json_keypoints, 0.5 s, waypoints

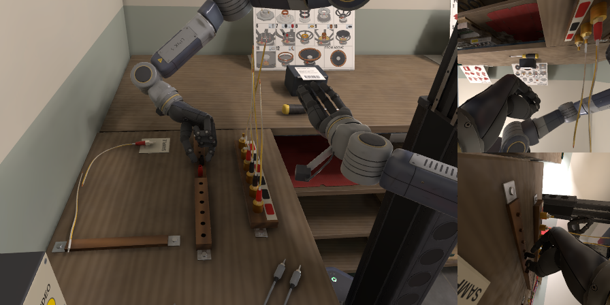R 415 -133 27, -3 79 -62, -100 -4 0, 9, tips 15 30 124, 15 63 125, 6 44 74, -10 40 66, -22 39 59. L 197 -106 196, 34 -82 46, 48 57 66, 0, tips 15 -41 123, 22 -51 126, 4 -50 125, -12 -51 122, -27 -53 109. Base. Camera 466 542 493, -14 -82 -56, -99 15 3
{"right": {"points": [418.5, -227.0, 100.5, 429.4, -132.1, 26.6, 400.8, -133.1, 26.6], "thumb": [15.1, 29.9, 124.2], "index": [15.3, 62.9, 124.9], "middle": [6.5, 44.1, 74.2], "ring": [-9.9, 40.0, 66.1], "little": [-21.6, 39.2, 59.4]}, "left": {"points": [156.9, -7.2, 140.8, 202.1, -99.9, 202.9, 192.5, -111.3, 189.7], "thumb": [14.6, -41.3, 123.5], "index": [21.5, -50.9, 125.7], "middle": [4.5, -49.7, 124.6], "ring": [-12.3, -51.1, 121.7], "little": [-27.4, -52.9, 109.4]}, "base": [0.0, 0.0, 0.000]}

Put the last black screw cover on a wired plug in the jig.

{"right": {"points": [418.7, -227.2, 100.5, 425.4, -132.4, 26.6, 405.4, -133.1, 26.6], "thumb": [15.2, 37.1, 124.2], "index": [16.0, 57.9, 125.0], "middle": [6.5, 44.0, 74.2], "ring": [-9.9, 40.1, 65.7], "little": [-21.4, 39.2, 59.5]}, "left": {"points": [157.0, -7.3, 140.7, 202.2, -100.0, 202.9, 192.6, -111.4, 189.6], "thumb": [14.7, -43.6, 122.9], "index": [20.7, -47.7, 124.7], "middle": [4.5, -49.2, 124.4], "ring": [-12.3, -51.3, 121.7], "little": [-27.1, -53.0, 109.3]}, "base": [0.1, 0.0, 0.000]}
